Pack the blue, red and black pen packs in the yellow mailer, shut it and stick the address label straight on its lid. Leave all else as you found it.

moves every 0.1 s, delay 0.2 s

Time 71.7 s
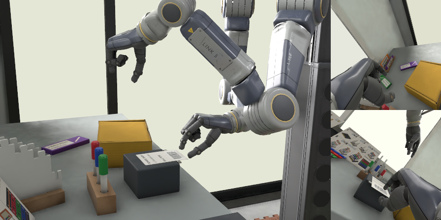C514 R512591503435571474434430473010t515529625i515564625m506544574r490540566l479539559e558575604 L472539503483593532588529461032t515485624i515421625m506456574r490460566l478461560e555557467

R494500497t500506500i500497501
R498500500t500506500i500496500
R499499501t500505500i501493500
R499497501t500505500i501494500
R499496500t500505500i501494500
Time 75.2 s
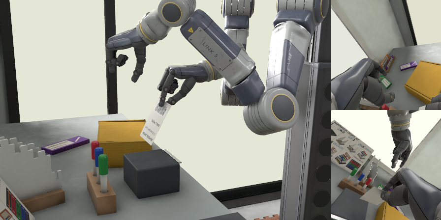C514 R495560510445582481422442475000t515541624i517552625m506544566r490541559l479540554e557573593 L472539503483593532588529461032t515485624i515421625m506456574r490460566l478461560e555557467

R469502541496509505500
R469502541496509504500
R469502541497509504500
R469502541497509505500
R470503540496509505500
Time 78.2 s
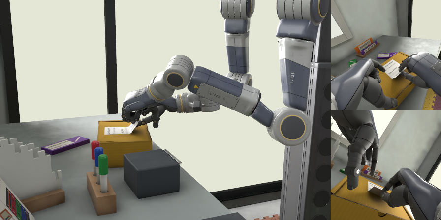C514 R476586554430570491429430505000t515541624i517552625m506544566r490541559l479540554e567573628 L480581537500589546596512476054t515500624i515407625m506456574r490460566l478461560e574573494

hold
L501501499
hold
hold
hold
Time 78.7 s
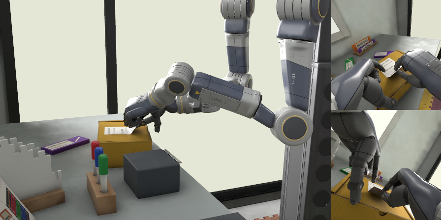C514 R476586554430571491429430505000t515541624i517552625m506544566r490541559l479540554e567573628 L481585540501588547597512477054t515500624i515407625m506456574r490460566l478461560e576574497

L500506508
L498511515
L497513514
Rt502503499i500497499 L496513508
Rt500501500i500499500 L498513504
Rt500499500i500501500 L499511501
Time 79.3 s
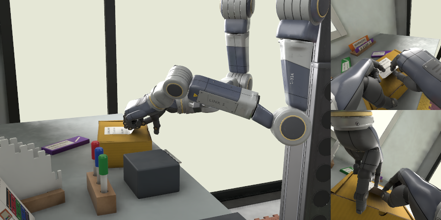C514 R476586554430571491429430505000t515541624i517552625m506544566r490541559l479540554e567573628 L480588545501588547596512476054t515500624i515407625m506456574r490460566l478461560e576574497

R501500500t500498500i500502500 L501508500
R502499500t501497500i500504500
R503498500t501496500i500505500
R504497500t501494500i499507500m500499503r500500502l500500502e497500503
R507497500t501494499i499506500m500498504r500499505l500500503
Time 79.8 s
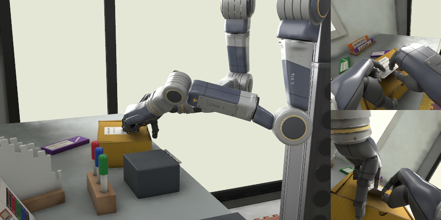C514 R476586554430571491429430505000t515537624i517554625m506544566r490541559l479540554e567573628 L479591545499588547596514477054t515500624i516406625m506456574r490460566l478461560e577574498

R509496501t501496499m500498504
R510496501m500500502r500499503 Li497498500
R511496501i499501500m500500502r500500502l500500502
R514494501i499501500m500500502
R516492502t499502499m500500502 Li496499499
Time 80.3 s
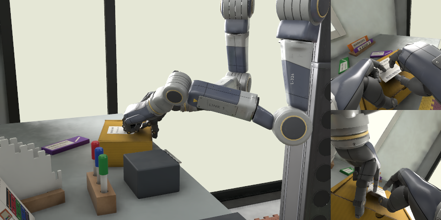C514 R478585554430570491429430505009t516527624i516561625m506542570r490540564l478540557e567572630 L479591546499588548596514477054t515501624i517408626m506456574r490460566l478461560e577574498

R516490502t499504499m500501502r500500501l500499501 Lt500495501i495500499
R514488501 Lt500493501i495503500
R509494501500500499500t498502500l501499501 Lt500492501
Rm500501501 Lt499490501i495505500
Lt499489501i496506500
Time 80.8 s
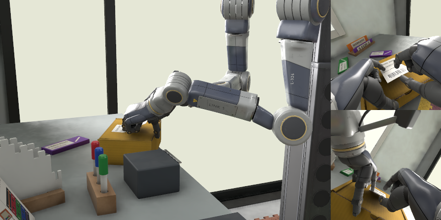C514 R484581555429570491429429505007t517530624i515562625m506543573r490540566l478540559e567571633 L479591546500588548596513476062t516506623i516403625m506456574r490460566l478461560e577574498

Lt500488501i501513502m500500499r500500499l500500499
Lt500480501i502523503m500500497r500500497l501500497
Lt500478501i502526503
R499501500 Lt500487501i500518502m500500497r500500497l501499497
Lt500507499i499500499m500500503r500500502l500500502
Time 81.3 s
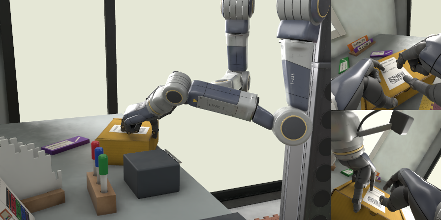C514 R486580555430571491429430505007t515531624i515562625m507543574r490540566l479539560e567571633 L479591546499588547596514477054t515498624i515403625m506456573r490460565l478461559e577574498

R499502500 Lt501509499r500500502l500500502
Lt501509499m500500503
R500501500 Lt500503500i498499500r500500501l500500501
Lt500499500r500500501
R504502504500499499500 L501505500
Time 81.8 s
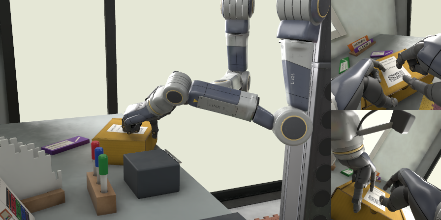C514 R485580555430571491429430505007t515531624i515562625m507543574r490540566l479539560e567571633 L479591546499588548596514477054t515500624i516406625m506456574r490460565l479461559e577574498

R511506512499497496500 L501504500i497503500
R519509520498496492500
R525512526498494490500 L501504500i497504500
R525515527498494490500e509477542 L501504499
R520520526498494490500
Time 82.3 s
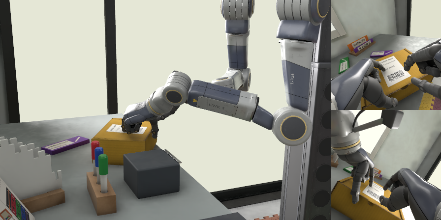C514 R490582560435575487424435503007t515531624i515562625m507543574r490540566l479539560e569568640 L479591546499588547596513477055t515500624i515405625m506456574r490460566l479461559e576574498

R513524524498495492500 Li498504501
R506527520498497494500 Li498505501
R499524515499498496500
R493517510500498497500
R490509508
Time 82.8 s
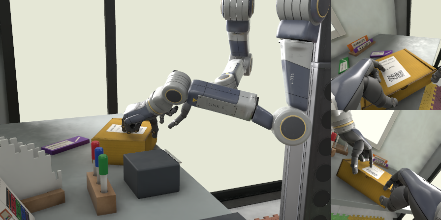C514 R499593573449584478415448497007t515531624i515562625m507543574r490540566l479539560e574556658 L479591546499588547596513476055t515500624i515405625m506456574r490460566l479461559e576574498

R490504507 Li499506500
R490502507
R490501508e498496505
R491501508
R491501507i500501501 Li499507501
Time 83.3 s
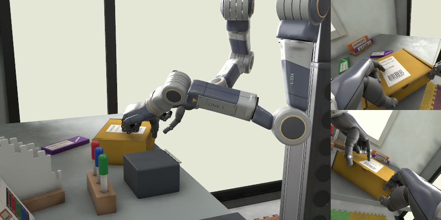C514 R495597578452585477413450496006t515531624i515561625m507543574r490540566l479539560e575554660 L478591546499588547596513477055t515500624i515405625m506456574r490460566l479461559e576574498

R496499506 L503500500
R505495504i500502501 L504493500
R508485505502502498500t500491501i499512500 L503487501t500502500i500502501
R505474510505503495500t500483500i499518499 L500486502499501499500i501496500e484496484
R496469515508503494500t501480500i500520499e496495506 L495491505499502498500i501494500
